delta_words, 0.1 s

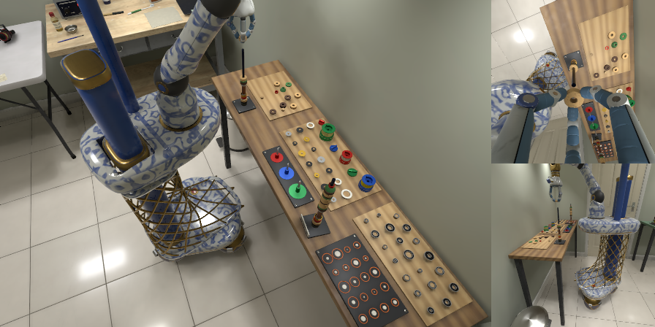R -20 627 1064, -1 100 0, 91 1 -42, 25, tips 0 -20 146, 19 10 146, -18 10 146. Base. Camera 1760, -1 81 59, 100 1 0

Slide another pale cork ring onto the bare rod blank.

R right 1 down 17 away 1 close 15t500509496i486493493m513493494 B500500500
